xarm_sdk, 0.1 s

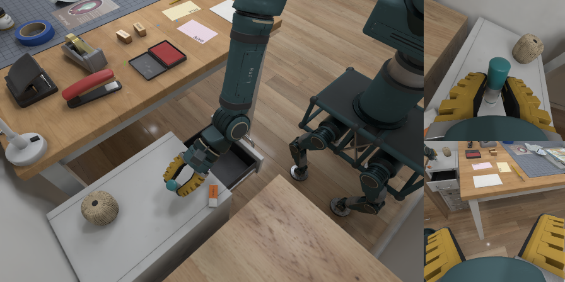R 536 -112 932, 24 85 -46, 97 -18 18, 87. L 217 813 700, 3 86 -52, 97 10 22, 22. Camera -29 908 1260, 42 -36 -83, -66 -75 -1
right.set_servo_cartesian([536.0, -112.2, 931.6, 159.2, -60.3, 97.8])
right.set_gripper_position(848)
left.set_servo_cartesian([217.4, 813.1, 699.5, 157.2, -56.0, 114.9])
left.set_gripper_position(212)

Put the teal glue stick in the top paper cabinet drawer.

right.set_servo_cartesian([535.9, -112.1, 931.6, 159.2, -60.3, 97.8])
left.set_servo_cartesian([225.1, 795.0, 697.5, 154.9, -48.5, 122.7])
left.set_gripper_position(161)
